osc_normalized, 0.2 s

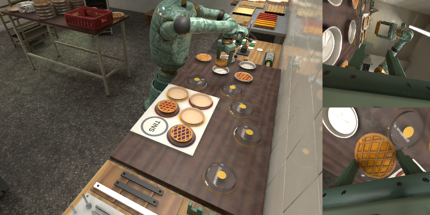R 491 -257 164, 2 1 -100, 81 -58 0, 86. L 511 119 139, 1 -100 -1, -1 -1 100, 47. Base. Camera 662 -1465 790, -33 67 -66, 89 45 0

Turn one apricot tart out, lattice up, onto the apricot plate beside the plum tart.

[-0.024, -0.297, 0.010, 0.006, 0.013, -0.182, -0.54, 0.000, 0.000, 0.000, 0.000, 0.000, 0.000, 0.15, 0.000, 0.000, 0.000]
